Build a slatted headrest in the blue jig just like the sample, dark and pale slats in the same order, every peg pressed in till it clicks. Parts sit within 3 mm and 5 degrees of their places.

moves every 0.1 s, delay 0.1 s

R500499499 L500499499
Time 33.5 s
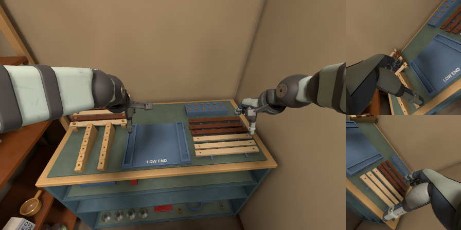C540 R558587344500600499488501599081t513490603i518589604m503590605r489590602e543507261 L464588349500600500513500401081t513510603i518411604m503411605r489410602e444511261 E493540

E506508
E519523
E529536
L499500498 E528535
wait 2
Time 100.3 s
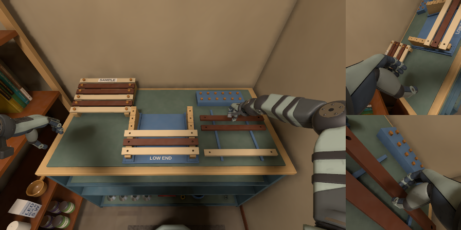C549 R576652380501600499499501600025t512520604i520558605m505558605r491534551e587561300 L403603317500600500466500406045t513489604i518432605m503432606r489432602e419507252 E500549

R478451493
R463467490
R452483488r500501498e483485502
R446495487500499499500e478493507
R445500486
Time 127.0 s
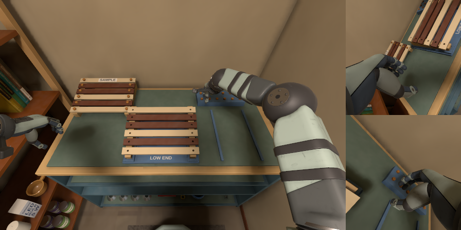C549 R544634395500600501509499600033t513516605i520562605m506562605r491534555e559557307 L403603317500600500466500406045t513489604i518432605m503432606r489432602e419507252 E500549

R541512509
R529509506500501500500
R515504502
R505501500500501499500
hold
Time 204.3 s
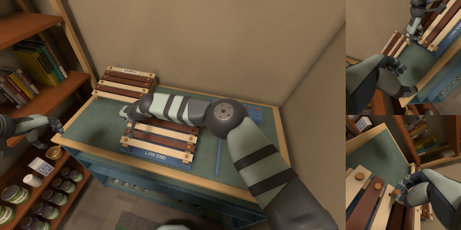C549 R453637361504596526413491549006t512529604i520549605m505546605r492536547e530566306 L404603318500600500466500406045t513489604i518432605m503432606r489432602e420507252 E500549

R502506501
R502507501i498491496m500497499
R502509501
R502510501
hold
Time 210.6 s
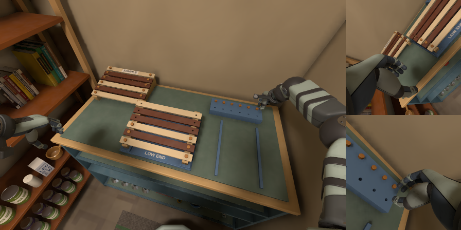C549 R609639386500600500534500594020t512523604i520556605m505555605r492534556e593570297 L403603318500600500466500406045t513489604i518432605m503432606r489432602e419507252 E500549

hold
hold
B501501505
B503502518
B506504537
B509505553
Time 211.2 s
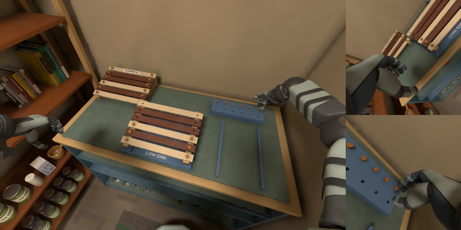C549 R609639386500600500534500594020t512523604i520556605m505555605r492534556e593570297 L403602318499600500466500406045t513489604i518432605m503432606r489432602e418508252 E500549

B510506561
B510506560
B508506551
B506504536
hold
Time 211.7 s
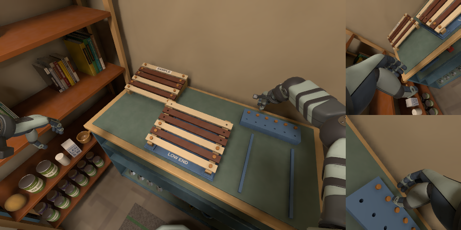C549 R609639386500600500534500594020t512523604i520556605m505555605r492534556e594570296 L403603317500600500466500406045t513489604i518432605m503432606r489432602e419507251 E500549

hold
hold
hold
hold
hold
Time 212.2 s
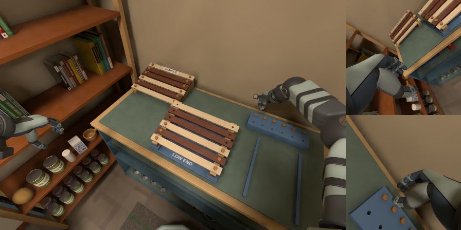C549 R609639386500600500534500594020t512523604i520556605m505555605r492534556e593570297 L403602318499600500466500406045t513489604i518432605m503432606r489432602e418507252 E500549

hold
hold
hold
R501505498t500499500i500501500m501502500
R502511498t500498500i500502500
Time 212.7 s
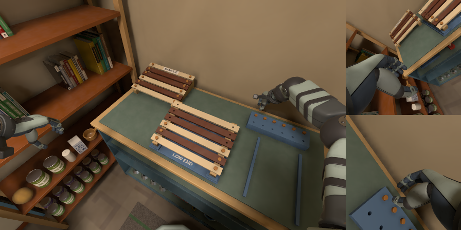C549 R609639386500600500534500594020t512523604i520556605m505555605r492534556e594570297 L403603318500600500466500406045t513489604i518432605m503432606r489432602e419508252 E500549

R502517498499499500500
R502519499m500501500
R501518499
R500514499
R500507498
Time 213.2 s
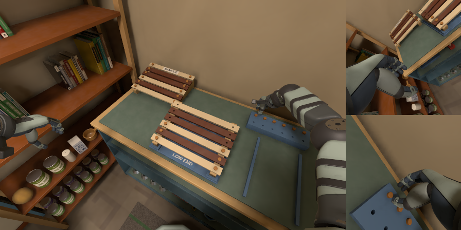C549 R610648386500600499533501594024t512521604i520558605m506557605r492534556e592575298 L403603318500600500466500406045t513489604i518432605m503432606r489432602e419508252 E500549

hold
hold
R499499498
hold
R499501498500500499500
R499505497499500499500
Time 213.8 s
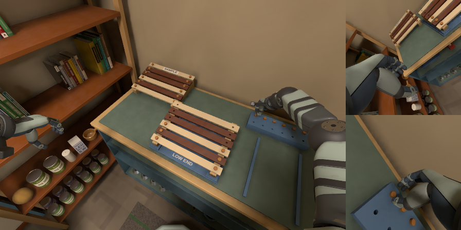C549 R610650386500600499533501594024t512521604i520558605m505558605r492534556e592576298 L403603318500600500466500406045t513489604i518432605m503432606r489432602e419508252 E500549

R499509497
R499510498
R500507498
R500503498
hold
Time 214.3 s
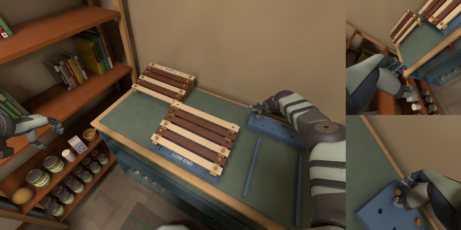C549 R610654386501600498533502594024t512521604i520558605m505558605r492534556e590579299 L403603318500600500466500406045t513489604i518432605m503432606r489432602e419507252 E500549

hold
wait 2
R499500499t500504500i500496500m500496500
R499502499t500505500i500494500m500495500
Rt500505500m500495500
Rt500504500i500494500m500495500
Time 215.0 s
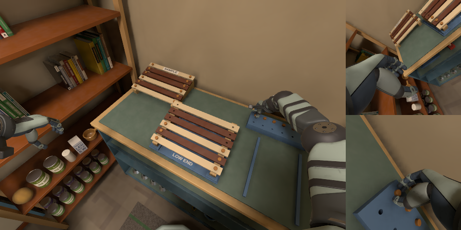C549 R610654386501600498533501594017t512524604i520554606m505554605r492534556e590579299 L403603318500600500466500406045t513489604i518432605m503432606r489432602e419508252 E500549

Rt500504500i500494500m500495500
Rt500504500i500493500m500494500
Ri500493499m500496500
Rt500502499i499496499m500498499
Rt501507498i499496498m500497498r500500499
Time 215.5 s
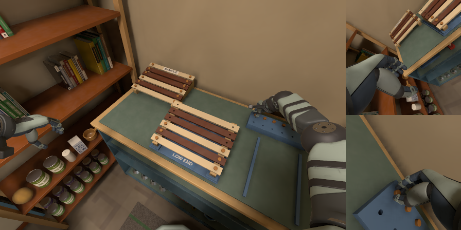C549 R610654386501600499533501594009t512527605i521548606m506548606r492534556e590579299 L403603318500600500466500406045t513489604i518432605m503432606r489432602e419508252 E500549

Rt502513496i498495498m499495497r500500497
Rt502515495i498493497m499494497
R500501497
R501497497r500500498
R501492497r500500498
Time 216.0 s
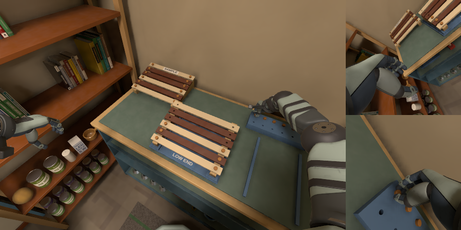C549 R610654386501600498533501594007t512529604i520548606m505548605r492534553e590579299 L403603318500600500466500406045t513489604i518432605m503432606r489432602e419508252 E500549

R500483498m500493497r500500498
R499477498
R499471498r500500498
R498470497
R490471489501496499500
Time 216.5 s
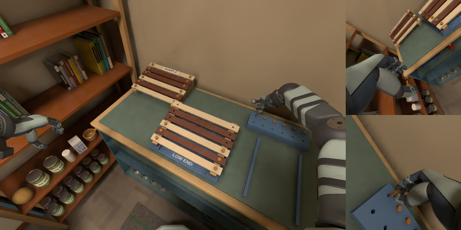C549 R610644386501600498533502594007t512529604i520548606m505548605r492534550e592573298 L403603317500600500466500406045t513489604i518432605m503432606r489432602e419507252 E500549

R479475479501491498500t501513496m500494497r500501498
R471480469502487497500e532482471
R466485464503485496500e531489468
R463486463503484496500
R462486464502483496500r500501499
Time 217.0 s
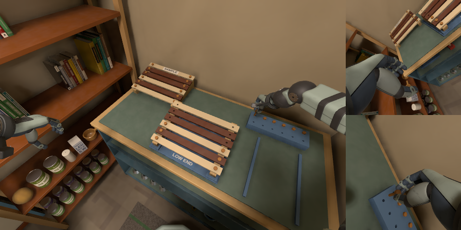C549 R597633373506600503514496599007t512529604i520548605m505548605r492535548e606563285 L403602318500600500466500406045t513489604i518432605m503432606r489432602e419508252 E500549

R462485464502483497500
R463483464502484497500
R463482463502484497500
R463484464502484496500
R463487464502484496500
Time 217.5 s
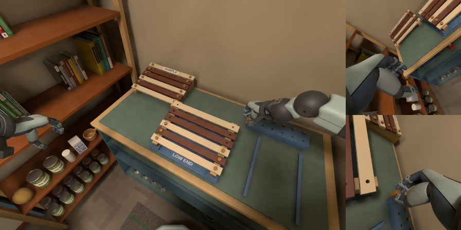C549 R578625355511599510484492598007t512529604i520548605m505548605r492536547e615559273 L403603318500600500466500406045t513489604i518432605m503432606r489432602e419508252 E500549

R462491463502483496500
R463498462502483497500
R464505463502484497500e503506497
R470511470502486497500
R478517479501489498500
